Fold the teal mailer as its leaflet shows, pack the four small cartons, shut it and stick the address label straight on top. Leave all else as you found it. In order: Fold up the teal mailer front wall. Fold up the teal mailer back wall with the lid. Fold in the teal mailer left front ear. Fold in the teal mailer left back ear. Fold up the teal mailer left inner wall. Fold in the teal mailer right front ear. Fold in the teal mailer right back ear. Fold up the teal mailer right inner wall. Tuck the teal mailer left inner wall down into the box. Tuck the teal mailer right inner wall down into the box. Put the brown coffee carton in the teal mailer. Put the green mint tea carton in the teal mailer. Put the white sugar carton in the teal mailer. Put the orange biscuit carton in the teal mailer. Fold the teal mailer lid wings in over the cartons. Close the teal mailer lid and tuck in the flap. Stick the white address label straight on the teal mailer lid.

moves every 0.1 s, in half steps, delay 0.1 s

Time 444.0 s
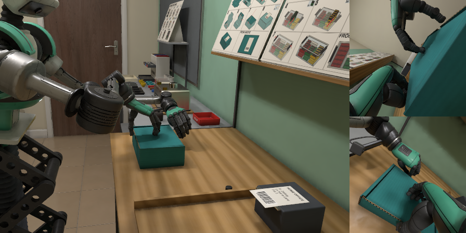C516 R473592516501600500597500525070t515504625i521591625m504587625r488590622l472592608e457546424 L510598529543575450503554584000t514461624i521452625m504451624r488449622l472447610e411569564

Rm500504501
R500502500500500502500i500499500
R500504500
hold
hold
R500464498500500498500t500502500i500497500m500496500r500496500l500496501 L503488512
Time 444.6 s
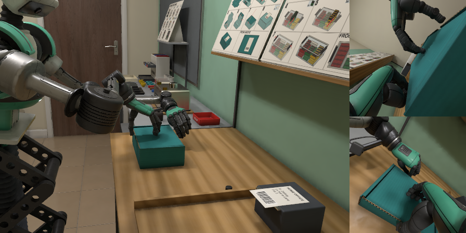C516 R473592516500600500597500525070t515504625i521590626m504589625r488590622l472592608e457546424 L510598529543575450503554584000t514461624i521452625m504451624r488449622l472447610e411569564

R503426490503500492500t500508500i500491500m500490500r500490500l500490501 L503474525
R518418468504500480500t500510500i500489500m500488500r500488500l500488501 L501462528
R533444441508500471500t500509500i500489500m500488500r500488500l500489500e496470433 L495460522t501496499
R546472421508500465500t500509500i500490500m500495500r500495500l500497500e483478407 L496456518505498507500
R551490413508500465500t500509500i500495500m500495500r500495500l500497500e468486398 L494456515512494514500
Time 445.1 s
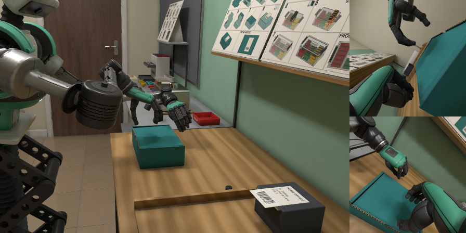C516 R477579510513599503596487525050t515513625i521579626m504578626r488578622l473579610e458541417 L510592534543575450503554584000t514461624i521452625m504451624r488449622l472447610e412568567

R553498412508500465500t500501499m500498499r500496500l500497500e458492396 L488458515518492518500
R553500412508500465500t501511498i500492499m500493499e449492399 L478466514521490523500
R551502411508500465500t500502500i500498500m500499500e443492407 L470476513525490527500
R553500412508500465500t501512498i500494499m500498500e438488414 L465480508525490527500
R553504412508500465500t499497500i500503500m500501500e437488424 L461486505525490525500
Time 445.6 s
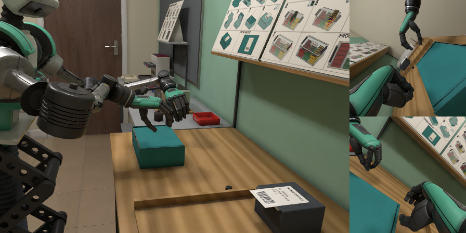C516 R492577488543590511587456523031t516524624i521569625m504571625r488572622l473575610e447538391 L505583538532588466488539591000t514461624i521452625m504451624r488449622l472447610e409566573

R553502412510500463500e437488434 L459490505523490525500
R555500412510500463500t499494501m500501500 L459490507523490527500
R555502412508500465500 L459490505523490527500
R555502414508500465500 L461490505525488527500
R555502414508500465500 L463492506523490525500
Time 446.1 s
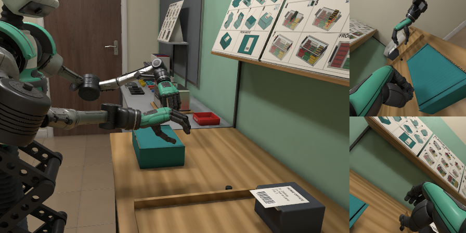C516 R507577466568571517568429518036t515521624i521572625m504572625r488572622l473575610e431535374 L494581540512599488473515595000t514461624i521452625m504451624r488449622l472447610e407563579

R555502412507500473500 L477494503514494516500
R557500412506500481500 L492496501
R557498414
R557498414500502496500 L500500500500500500500i501498500
R553502412
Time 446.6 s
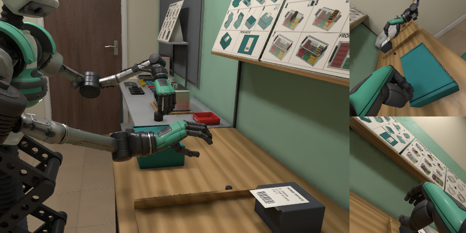C516 R522577444581554521552416514036t515521624i521572625m504572625r488572622l473575610e424533369 L489580541501600500467501595000t514461624i521452625m504451624r488449622l472447610e408561581

R547508409
R539516406 Lt500497499
R534524403
R531528405e500496500
R529528411e509500505 Li500498500
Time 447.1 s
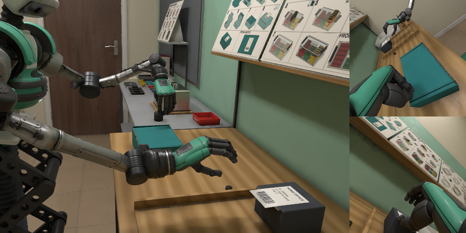C516 R534580420582554520552416514036t515521624i521572625m504572625r488572622l473575610e421531368 L489580541501600500467501594000t514461624i522452625m504451624r488449622l472447610e408561581

R525526439
R520530468
R520530486
R519526490500500500500
R518524488e505536511
